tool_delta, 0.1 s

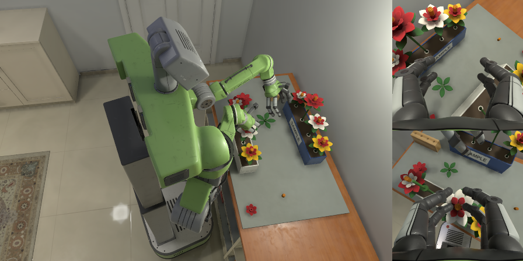R 282 1045 707, 49 78 39, 62 0 -79, 17, tips 18 -16 147, 18 17 147, -18 17 147, -18 -18 147. L 439 1042 799, 49 78 -38, -60 0 -80, 85, tips 18 51 147, 18 -51 147, -18 -51 147, -18 51 147. Base. Camera 1314, 2 85 53, 100 -2 0

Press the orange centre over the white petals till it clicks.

R504499491500500500490t500506500i500495500m500496500r500505500 L500500500500500500501t500500500i500500500m500500500r500501500 B500500500
